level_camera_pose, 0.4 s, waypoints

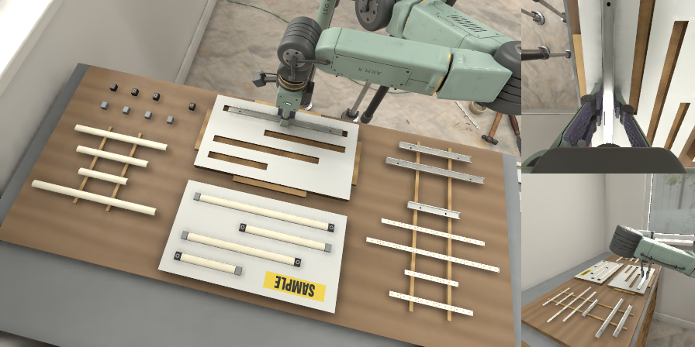R 84 683 430, 0 100 0, -23 0 -97, 16. Base. Camera 737, 3 93 37, 100 -3 0
R521671357500600500477500403016 B500500500

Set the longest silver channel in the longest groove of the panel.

R521671357500600500477500403030
